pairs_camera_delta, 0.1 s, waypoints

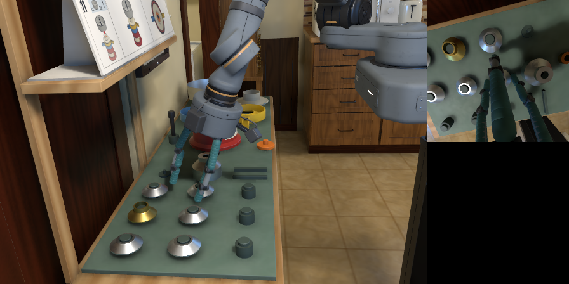R -45 91 840, -28 87 40, -37 -49 79, 67. Camera 434, -6 -92 -38

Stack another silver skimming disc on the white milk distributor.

position x=-1 y=-11 z=-4 rotation rx=-0.3 ry=+0.5 rz=-0.1 grip=-12
